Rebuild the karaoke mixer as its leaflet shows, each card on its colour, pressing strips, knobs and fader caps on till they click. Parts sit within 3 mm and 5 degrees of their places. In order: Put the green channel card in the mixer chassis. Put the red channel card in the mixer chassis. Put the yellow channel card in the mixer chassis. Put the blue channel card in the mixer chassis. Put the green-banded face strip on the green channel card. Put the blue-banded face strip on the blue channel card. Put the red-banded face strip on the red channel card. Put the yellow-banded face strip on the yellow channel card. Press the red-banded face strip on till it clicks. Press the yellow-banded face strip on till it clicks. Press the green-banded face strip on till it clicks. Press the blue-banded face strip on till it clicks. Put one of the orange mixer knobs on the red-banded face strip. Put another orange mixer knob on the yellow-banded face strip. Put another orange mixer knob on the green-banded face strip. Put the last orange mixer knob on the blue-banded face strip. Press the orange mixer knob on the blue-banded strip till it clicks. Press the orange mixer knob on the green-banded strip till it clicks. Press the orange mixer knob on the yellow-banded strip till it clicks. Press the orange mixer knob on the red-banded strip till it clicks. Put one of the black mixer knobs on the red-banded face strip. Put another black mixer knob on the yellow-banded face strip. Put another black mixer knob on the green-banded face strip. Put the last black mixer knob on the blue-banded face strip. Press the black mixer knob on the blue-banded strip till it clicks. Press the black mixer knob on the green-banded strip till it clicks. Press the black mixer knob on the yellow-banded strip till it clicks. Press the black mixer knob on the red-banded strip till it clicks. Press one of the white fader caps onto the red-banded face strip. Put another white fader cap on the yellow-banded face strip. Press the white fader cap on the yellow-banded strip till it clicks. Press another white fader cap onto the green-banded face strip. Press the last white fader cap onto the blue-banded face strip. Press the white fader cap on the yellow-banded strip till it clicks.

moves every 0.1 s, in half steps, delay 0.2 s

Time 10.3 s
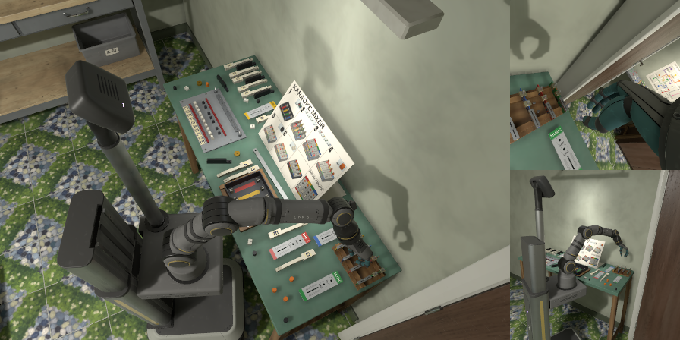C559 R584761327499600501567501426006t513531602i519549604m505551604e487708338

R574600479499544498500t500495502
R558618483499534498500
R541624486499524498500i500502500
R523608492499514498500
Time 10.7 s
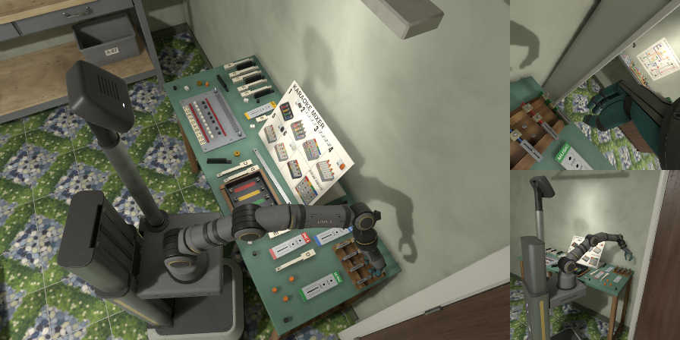C559 R597778323499600500545501411015t513526604i520554606m505554605e503727340

R514584496t500499500
R506552498
hold
hold
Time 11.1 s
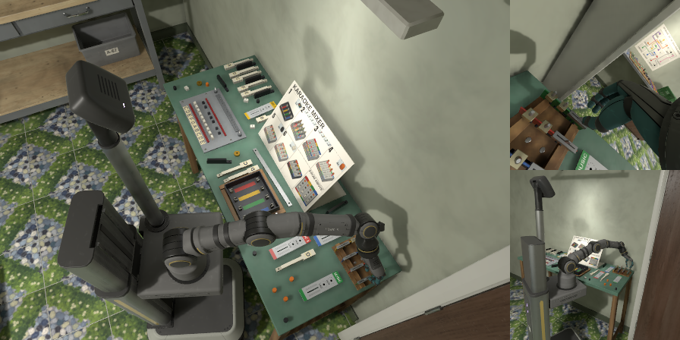C559 R600791322500600500541500409017t513525604i520554605m505554605e508736341

hold
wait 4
R501498497
hold
hold
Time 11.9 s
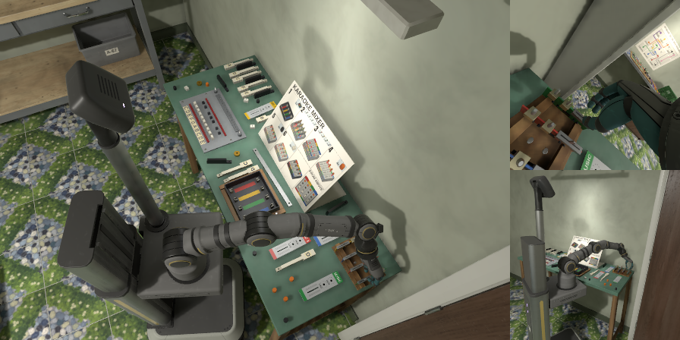C559 R600791322500600500541500409017t513525604i520554605m505554605e508736341

R499498498
hold
hold
hold
R507512500
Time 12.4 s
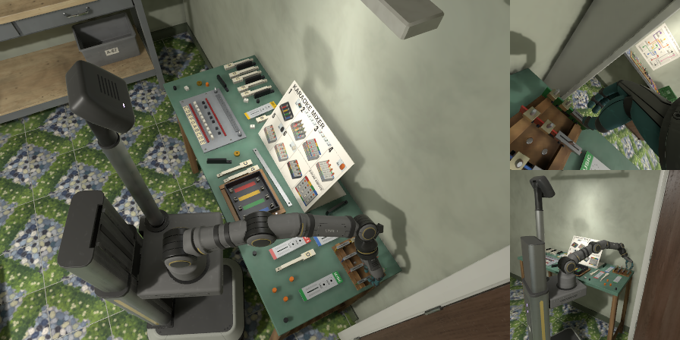C559 R600791322500600500541500409017t513525604i520554605m505554605e508736341

R514524500
R514538500
R511544498
R504542500502500499500
R502536499
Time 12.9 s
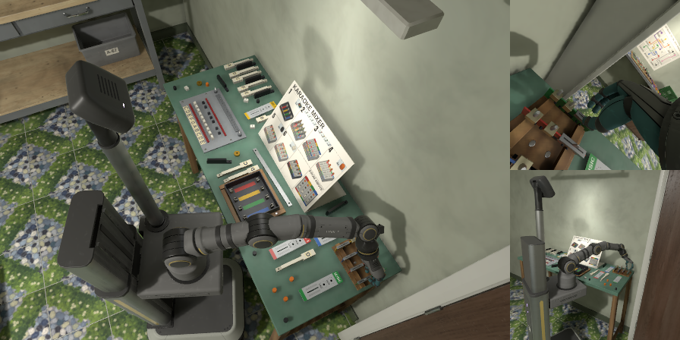C559 R601796322500600500541500409017t513525604i520554605m505554605e510742341

R502524499
R499514498
hold
hold
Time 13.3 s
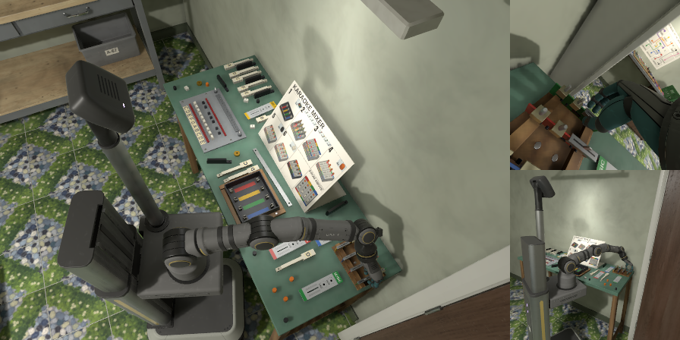C559 R602801322500600500542500409017t513525604i520554605m505554605e510743341

hold
hold
Rt500505500i500495500m500495500
hold
Rt500505500i500495500m500494500
